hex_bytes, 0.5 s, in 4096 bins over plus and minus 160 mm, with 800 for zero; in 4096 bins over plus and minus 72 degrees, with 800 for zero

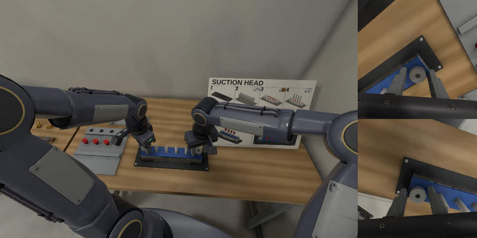R 78 564 339, -1 100 1, -95 0 -31, 39. L -137 562 355, 1 100 0, -72 1 70, 39. Base. Camera 632, 0 74 67, 100 0 0

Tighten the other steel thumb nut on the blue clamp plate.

7FC8037FD8008037FED617FD7FA7FD8038017F7D53800800800
